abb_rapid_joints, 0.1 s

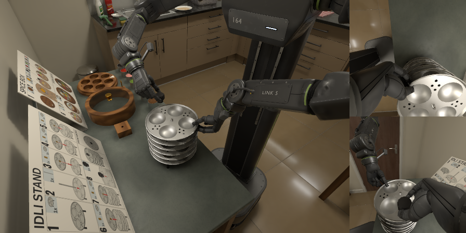R joints 37 62 -58 107 107 -50 -15, 403 -159 223, -42 39 -82, 67 74 1, 18, tips 12 16 105, 12 57 106, 6 38 53, -9 35 47, -18 35 43. L joints 78 31 -126 122 25 -40 -117, 368 -12 156, 43 -82 -37, 23 -30 93, 0, tips 13 -32 103, 20 -42 103, 5 -43 104, -8 -32 49, -18 -35 43. Torso joints 921. Base. Camera 746 297 632, -50 -55 -67, -72 69 -2
T_ROB_R: MoveAbsJ [37.0,62.1,-57.8,107.1,107.4,-50.5,-15.0], vmax, fine, tool0;
T_ROB_R: g_MoveTo 18.4;
T_ROB_R: Set_thumb [12.4,16.2,104.6];
T_ROB_R: Set_index [12.2,56.8,105.5];
T_ROB_R: Set_middle [5.6,37.6,53.0];
T_ROB_R: Set_ring [-8.7,35.4,47.4];
T_ROB_R: Set_little [-18.3,35.2,42.5];
T_ROB_L: MoveAbsJ [77.6,30.6,-126.3,121.7,25.4,-40.0,-117.0], vmax, fine, tool0;
T_ROB_L: g_MoveTo 0.0;
T_ROB_L: Set_thumb [12.7,-32.4,103.2];
T_ROB_L: Set_index [20.0,-41.5,103.1];
T_ROB_L: Set_middle [4.7,-42.8,103.7];
T_ROB_L: Set_ring [-8.3,-32.0,48.9];
T_ROB_L: Set_little [-18.3,-35.3,43.0];
Set_torso [921.2];
Set_base [0.0,0.0,0.0];

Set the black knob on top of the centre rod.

T_ROB_R: MoveAbsJ [42.3,52.2,-59.9,101.4,105.8,-59.6,-18.2], vmax, fine, tool0;
T_ROB_R: g_MoveTo 2.9;
T_ROB_R: Set_thumb [13.8,28.1,102.7];
T_ROB_R: Set_index [13.9,44.1,102.3];
T_ROB_R: Set_ring [-8.9,35.6,47.5];
T_ROB_R: Set_little [-17.7,34.5,43.1];
T_ROB_L: MoveAbsJ [77.5,30.8,-126.2,121.8,25.0,-39.9,-117.0], vmax, fine, tool0;
T_ROB_L: Set_thumb [14.8,-58.3,89.5];
T_ROB_L: Set_index [17.0,-32.4,98.4];
T_ROB_L: Set_middle [4.1,-31.3,96.9];
T_ROB_L: Set_ring [-8.5,-32.7,48.7];
T_ROB_L: Set_little [-17.8,-34.5,42.6];
Set_base [-0.2,-0.1,0.0];
